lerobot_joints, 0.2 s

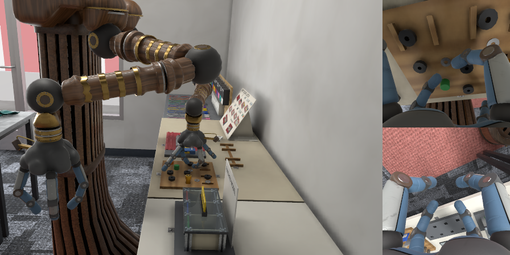R joints 37 87 103 122 100 81 0, 48 -720 199, 0 0 -100, 94 34 0, 60, tips 0 -40 179, 40 0 179, 0 40 179, -40 0 179. L joints 19 66 -111 115 -121 83 48, 424 -73 38, -1 0 -100, 58 -82 -1, 34, tips 0 27 163, 146 0 158, 0 -27 163, -146 0 157. Torso joints 464. Base. Camera 349 -1459 644, 5 96 -29, 100 -3 5
{"right_j1.pos": 37.1, "right_j2.pos": 86.6, "right_j3.pos": 103.0, "right_j4.pos": 122.0, "right_j5.pos": 100.0, "right_j6.pos": 81.0, "right_j7.pos": -0.3, "right_grip.pos": 31, "right_thumb_x.pos": 0.0, "right_thumb_y.pos": -39.8, "right_thumb_z.pos": 178.7, "right_index_x.pos": 39.6, "right_index_y.pos": 0.0, "right_index_z.pos": 178.8, "right_middle_x.pos": 0.0, "right_middle_y.pos": 39.6, "right_middle_z.pos": 178.8, "right_ring_x.pos": -39.7, "right_ring_y.pos": 0.0, "right_ring_z.pos": 178.8, "left_j1.pos": 18.8, "left_j2.pos": 65.6, "left_j3.pos": -110.6, "left_j4.pos": 114.5, "left_j5.pos": -120.8, "left_j6.pos": 83.2, "left_j7.pos": 47.5, "left_grip.pos": 17, "left_thumb_x.pos": 0.0, "left_thumb_y.pos": 26.6, "left_thumb_z.pos": 162.9, "left_index_x.pos": 145.7, "left_index_y.pos": -0.1, "left_index_z.pos": 157.9, "left_middle_x.pos": 0.3, "left_middle_y.pos": -26.8, "left_middle_z.pos": 162.8, "left_ring_x.pos": -146.1, "left_ring_y.pos": -0.1, "left_ring_z.pos": 157.4, "t1.pos": 463.9, "forward.pos": 0.0, "left.pos": 0.0, "turn_left.pos": 0.0}

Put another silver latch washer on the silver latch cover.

{"right_j1.pos": 37.1, "right_j2.pos": 86.6, "right_j3.pos": 103.0, "right_j4.pos": 121.9, "right_j5.pos": 100.0, "right_j6.pos": 81.0, "right_j7.pos": -0.3, "right_grip.pos": 31, "right_thumb_x.pos": 0.0, "right_thumb_y.pos": -39.4, "right_thumb_z.pos": 179.0, "right_index_x.pos": 39.6, "right_index_y.pos": 0.0, "right_index_z.pos": 179.4, "right_middle_x.pos": 0.0, "right_middle_y.pos": 39.6, "right_middle_z.pos": 179.4, "right_ring_x.pos": -39.6, "right_ring_y.pos": 0.0, "right_ring_z.pos": 179.4, "left_j1.pos": 18.9, "left_j2.pos": 65.4, "left_j3.pos": -111.1, "left_j4.pos": 114.3, "left_j5.pos": -121.5, "left_j6.pos": 82.7, "left_j7.pos": 47.5, "left_grip.pos": 17, "left_thumb_x.pos": 0.0, "left_thumb_y.pos": 26.7, "left_thumb_z.pos": 163.0, "left_index_x.pos": 145.3, "left_index_y.pos": -0.1, "left_index_z.pos": 158.5, "left_middle_x.pos": 0.3, "left_middle_y.pos": -26.9, "left_middle_z.pos": 162.7, "left_ring_x.pos": -146.8, "left_ring_y.pos": -0.1, "left_ring_z.pos": 157.2, "t1.pos": 463.9, "forward.pos": 0.0, "left.pos": 0.1, "turn_left.pos": 0.0}
